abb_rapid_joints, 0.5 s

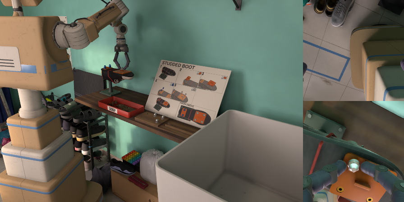R joints 119 21 -132 72 -67 33 -128, 486 -298 941, 0 0 -100, -6 -100 0, 19, tips 0 -18 146, 0 18 146. L joints 3 17 -36 120 35 -115 94, 272 218 727, 0 0 -100, 0 -100 0, 126, tips 0 75 146, 0 -74 147. Torso joints 462. Base. Camera -911 -860 1269, 91 24 -35, 25 -97 0
T_ROB_R: MoveAbsJ [118.9,21.1,-131.9,72.3,-67.5,33.4,-128.1], vmax, fine, tool0;
T_ROB_R: g_MoveTo 19.2;
T_ROB_R: Set_thumb [0.0,-18.1,145.9];
T_ROB_R: Set_index [0.0,17.8,146.3];
T_ROB_L: MoveAbsJ [2.8,16.5,-35.6,119.5,35.3,-114.6,93.7], vmax, fine, tool0;
T_ROB_L: g_MoveTo 126.1;
T_ROB_L: Set_thumb [0.0,74.6,146.0];
T_ROB_L: Set_index [0.0,-74.1,146.5];
Set_torso [462.1];
Set_base [0.0,0.0,0.0];

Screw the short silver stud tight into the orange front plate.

T_ROB_R: MoveAbsJ [118.8,21.1,-131.8,72.2,-67.5,33.3,-127.9], vmax, fine, tool0;
T_ROB_R: g_MoveTo 0.0;
T_ROB_R: Set_thumb [0.0,3.4,138.0];
T_ROB_R: Set_index [0.0,-9.5,134.2];
Set_base [-0.1,0.1,0.0];
